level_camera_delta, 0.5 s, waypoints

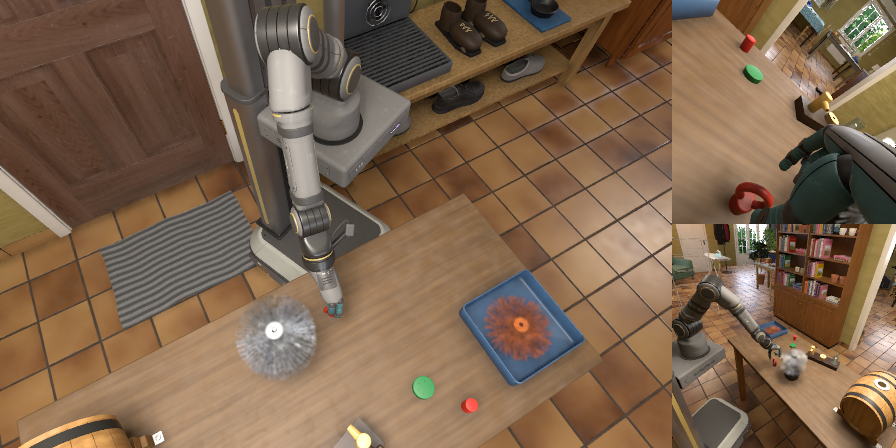R -5 883 300, 0 100 -1, 27 -1 -96, 29, tips 13 10 105, 13 68 106, 5 36 63. Base. Camera 956, 0 87 49, 100 0 0

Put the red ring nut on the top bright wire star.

R500500500500500500551t500480498i505521499m498552542 B500500500
